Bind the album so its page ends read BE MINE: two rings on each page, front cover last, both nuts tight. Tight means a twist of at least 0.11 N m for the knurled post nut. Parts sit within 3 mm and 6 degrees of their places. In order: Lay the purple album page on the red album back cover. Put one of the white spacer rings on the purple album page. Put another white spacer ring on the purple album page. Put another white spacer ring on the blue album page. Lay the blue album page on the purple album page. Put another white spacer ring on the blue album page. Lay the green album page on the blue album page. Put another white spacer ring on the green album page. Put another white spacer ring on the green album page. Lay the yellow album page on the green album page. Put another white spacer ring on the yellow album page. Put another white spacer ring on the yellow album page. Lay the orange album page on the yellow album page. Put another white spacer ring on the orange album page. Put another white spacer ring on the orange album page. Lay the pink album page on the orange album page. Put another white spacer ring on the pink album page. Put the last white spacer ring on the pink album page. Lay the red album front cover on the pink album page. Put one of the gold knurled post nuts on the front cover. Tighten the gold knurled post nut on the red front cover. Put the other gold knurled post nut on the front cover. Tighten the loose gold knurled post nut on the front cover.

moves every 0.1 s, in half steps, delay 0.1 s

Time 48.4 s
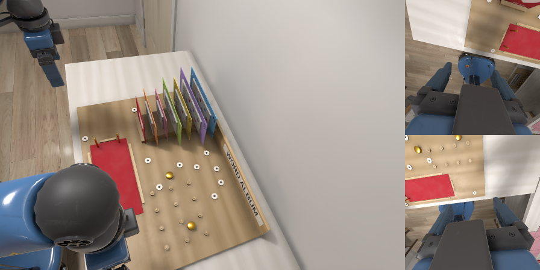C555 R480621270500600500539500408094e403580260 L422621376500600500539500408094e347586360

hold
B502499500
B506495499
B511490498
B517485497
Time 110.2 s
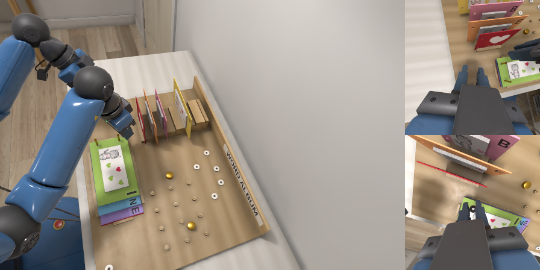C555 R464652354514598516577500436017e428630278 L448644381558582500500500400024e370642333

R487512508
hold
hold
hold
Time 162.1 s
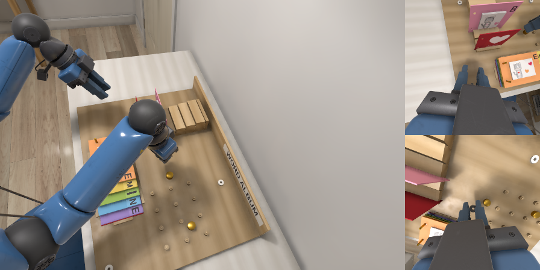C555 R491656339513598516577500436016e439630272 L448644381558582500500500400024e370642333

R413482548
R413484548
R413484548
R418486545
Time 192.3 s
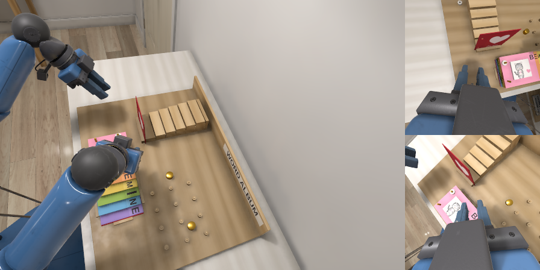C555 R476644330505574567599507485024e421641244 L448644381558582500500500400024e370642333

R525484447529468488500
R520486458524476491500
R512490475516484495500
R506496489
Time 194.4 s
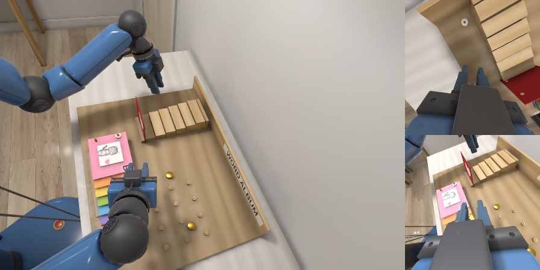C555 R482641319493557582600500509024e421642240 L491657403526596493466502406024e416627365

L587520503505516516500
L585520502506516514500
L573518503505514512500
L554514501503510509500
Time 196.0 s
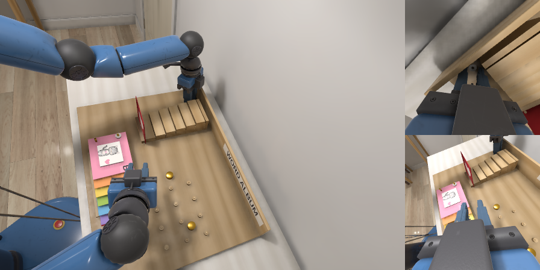C555 R482641319493557582600500509024e421642240 L515670404509599494451499413024e439605370

hold
L500500500
L500500500500500500476
hold
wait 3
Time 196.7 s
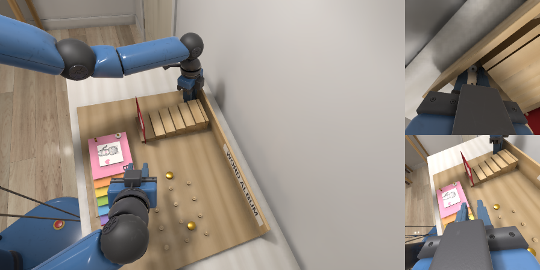C555 R482641319493557582600500509024e421642240 L515670404509599495451500413024e439605370

hold
hold
hold
R500494500e500494500 L500496500e500496500
R500482500e500482500 L500482500e500482500
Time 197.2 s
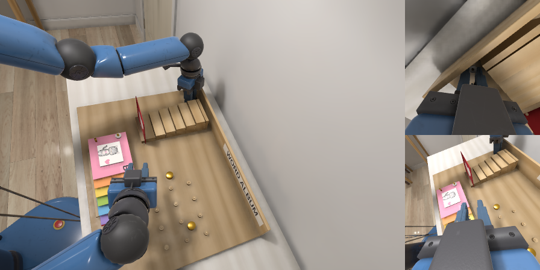C555 R482641319493557582600500509024e421641240 L515670404509599494451500413016e439605370

R500466500e500468500 L500464500e500468500
R498454499e502460501 L500452500e498462499
R498450499e504460501 L498450499e498462499
R500456500e502460501 L498458499e498462499
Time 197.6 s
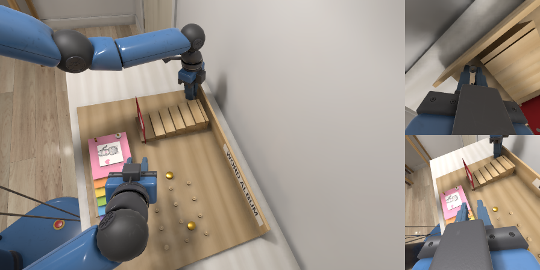C555 R482631319493557582600500509024e421633241 L515660404509599494451500413016e439597370

R500466500e498460499 L500466500e500460500
R500478500e493464496 L500476500e500462500
hold
L500500500
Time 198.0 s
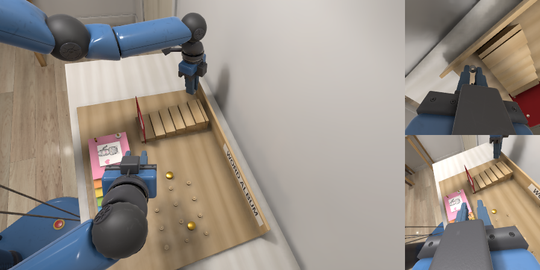C555 R482626319493557582600500509024e421626240 L515655404509599494451500413016e439590370

hold
hold
hold
L473496493500496500500
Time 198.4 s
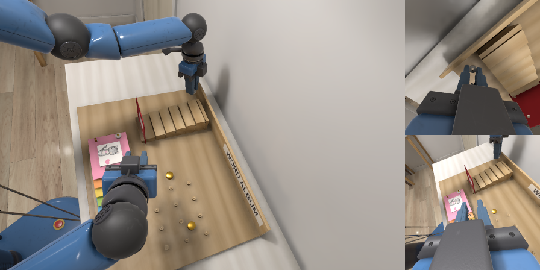C555 R482626319493557582600500509024e421626240 L515655404509599494451500413016e439590371

L443496488500492500500
L421498483500488500500
L409496481500486500500
L402496479500486500500
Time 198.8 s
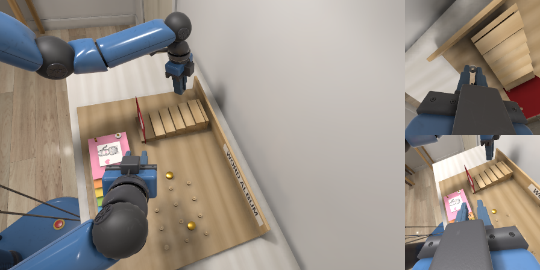C555 R482626319493557582600500509024e421626240 L500654401510599496458500409016e424606365

L402496479499486502500
L402498477499486502500
L404498473499484502500
L407496464499484502500
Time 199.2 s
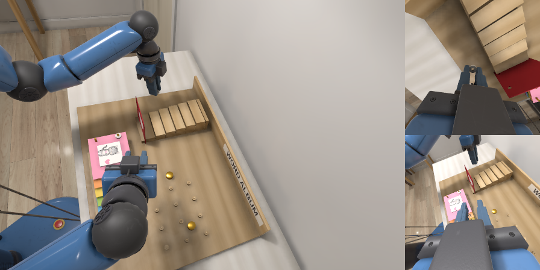C555 R482626319493557582600500509024e421626240 L478653395511599497469501405016e407618357

L413496451499484502500
L424496437500484500500
L435496427501484498500
L444496419501484496500
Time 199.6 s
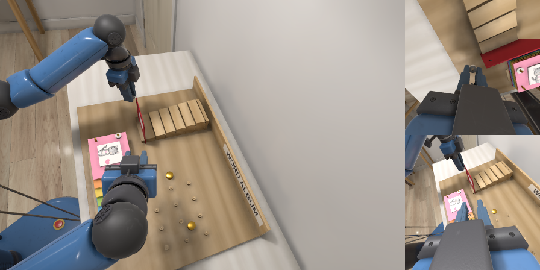C555 R482626319493557582600500509024e421626240 L462652382512599499480501402016e391625346

L452496413499484496500
L457496411499486497500
L457498411498486499500
L457498411497486501500
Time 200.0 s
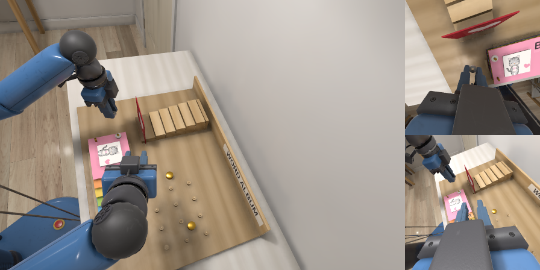C555 R482626319493557582600500509024e421626240 L451651363514599501492502400016e375627337

L462498416497486501500
L470510436497490503500
L481520460496494507500
L491516482
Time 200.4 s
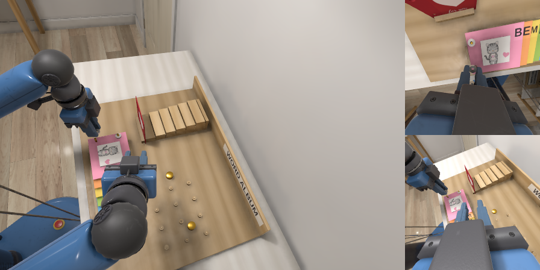C555 R482626319493557582600500509024e421626240 L445653349512599501499501400016e367627335

R500500500 L497506495
hold
hold
hold
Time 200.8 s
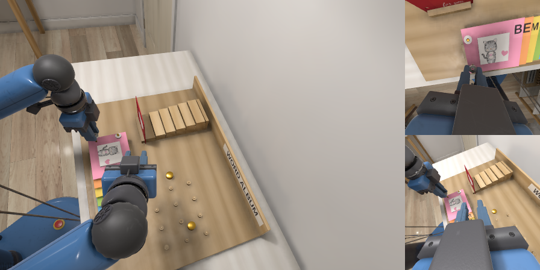C555 R482626319493557582600500509024e421626240 L444654348511599500500500400016e366627335

L500500500
hold
hold
L498504499
L494510498
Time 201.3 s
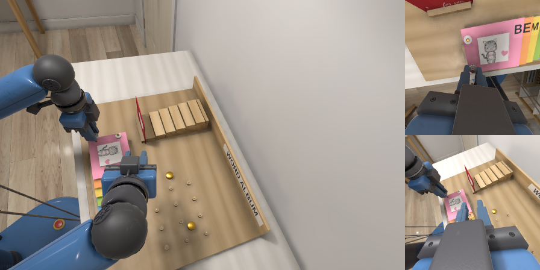C555 R482626319493557582600500509024e421626240 L445654348511599500500500400016e366627335

L496512499
L498510499
L500510500
L500510500
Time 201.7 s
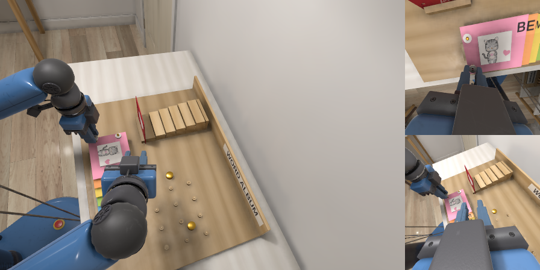C555 R482626319493557582600500509024e421626240 L444657348511599500500500400016e364627335

L498512499
L498512499
L500508500
hold
